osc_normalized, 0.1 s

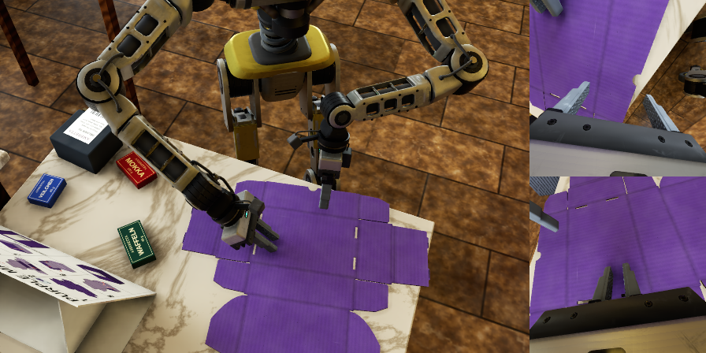R 494 -152 19, 26 63 -73, 93 -37 2, 19. L 395 -1 33, 26 -10 -96, -89 35 -28, 95. Base. Camera 1032 -309 987, -59 15 -80, 23 97 2

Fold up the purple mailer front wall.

[-0.019, 0.015, 0.001, 0.000, 0.000, 0.000, 0.63, -0.025, 0.016, 0.016, -0.016, -0.043, -0.001, -0.82, 0.000, 0.000, 0.000]
